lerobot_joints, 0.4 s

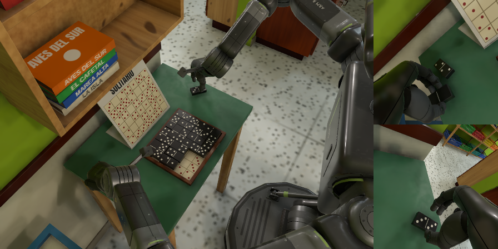R joints 111 40 -120 111 60 -88 128, 511 -243 42, 0 0 -100, 61 -79 0, 36, tips 15 21 124, 23 72 126, 6 72 125, -10 40 66, -21 39 59. L joints 101 43 -110 86 69 -40 39, 630 206 30, 0 0 -100, -95 30 0, 23, tips 15 -27 124, 24 -65 125, 6 -65 125, -10 -40 62, -21 -39 56. Torso joints 186. Base. Camera 301 473 877, 19 -53 -83, -94 -34 0
{"right_j1.pos": 110.7, "right_j2.pos": 40.1, "right_j3.pos": -119.8, "right_j4.pos": 111.2, "right_j5.pos": 59.5, "right_j6.pos": -87.6, "right_j7.pos": 128.4, "right_grip.pos": 38, "right_thumb_x.pos": 14.6, "right_thumb_y.pos": 20.8, "right_thumb_z.pos": 124.2, "right_index_x.pos": 23.5, "right_index_y.pos": 72.3, "right_index_z.pos": 125.5, "right_middle_x.pos": 6.2, "right_middle_y.pos": 72.2, "right_middle_z.pos": 124.9, "right_ring_x.pos": -9.7, "right_ring_y.pos": 40.3, "right_ring_z.pos": 66.1, "right_little_x.pos": -21.1, "right_little_y.pos": 39.0, "right_little_z.pos": 59.3, "left_j1.pos": 101.1, "left_j2.pos": 43.0, "left_j3.pos": -109.5, "left_j4.pos": 86.5, "left_j5.pos": 69.2, "left_j6.pos": -40.0, "left_j7.pos": 38.9, "left_grip.pos": 24, "left_thumb_x.pos": 15.0, "left_thumb_y.pos": -26.6, "left_thumb_z.pos": 124.1, "left_index_x.pos": 23.5, "left_index_y.pos": -65.0, "left_index_z.pos": 125.3, "left_middle_x.pos": 5.9, "left_middle_y.pos": -64.8, "left_middle_z.pos": 125.1, "left_ring_x.pos": -9.8, "left_ring_y.pos": -40.4, "left_ring_z.pos": 62.2, "left_little_x.pos": -21.1, "left_little_y.pos": -39.4, "left_little_z.pos": 56.1, "t1.pos": 185.9, "forward.pos": 0.0, "left.pos": 0.0, "turn_left.pos": 0.0}

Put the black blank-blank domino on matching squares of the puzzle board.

{"right_j1.pos": 110.8, "right_j2.pos": 40.2, "right_j3.pos": -119.7, "right_j4.pos": 111.3, "right_j5.pos": 59.6, "right_j6.pos": -87.7, "right_j7.pos": 128.4, "right_grip.pos": 38, "right_thumb_x.pos": 14.7, "right_thumb_y.pos": 20.3, "right_thumb_z.pos": 124.3, "right_index_x.pos": 23.4, "right_index_y.pos": 72.4, "right_index_z.pos": 125.5, "right_middle_x.pos": 6.2, "right_middle_y.pos": 72.3, "right_middle_z.pos": 124.8, "right_ring_x.pos": -9.8, "right_ring_y.pos": 40.4, "right_ring_z.pos": 66.2, "right_little_x.pos": -20.8, "right_little_y.pos": 39.0, "right_little_z.pos": 59.3, "left_j1.pos": 104.4, "left_j2.pos": 45.5, "left_j3.pos": -109.7, "left_j4.pos": 100.2, "left_j5.pos": 57.8, "left_j6.pos": -44.9, "left_j7.pos": 54.7, "left_grip.pos": 9, "left_thumb_x.pos": 16.0, "left_thumb_y.pos": -40.2, "left_thumb_z.pos": 120.4, "left_index_x.pos": 22.6, "left_index_y.pos": -57.0, "left_index_z.pos": 123.4, "left_middle_x.pos": 5.9, "left_middle_y.pos": -57.8, "left_middle_z.pos": 123.1, "left_ring_x.pos": -9.7, "left_ring_y.pos": -40.4, "left_ring_z.pos": 58.1, "left_little_x.pos": -20.8, "left_little_y.pos": -40.0, "left_little_z.pos": 53.0, "t1.pos": 185.6, "forward.pos": 0.1, "left.pos": 0.1, "turn_left.pos": 0.0}
